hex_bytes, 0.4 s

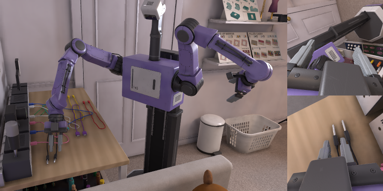R -362 638 937, 10 83 -55, -98 0 -18, 26. L 439 371 1092, -18 67 72, -21 69 -70, 94. Base. Camera 675, 2 36 93, 100 -5 0

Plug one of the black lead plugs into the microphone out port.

8017FB859800800800B9F800800800800800800000800800800
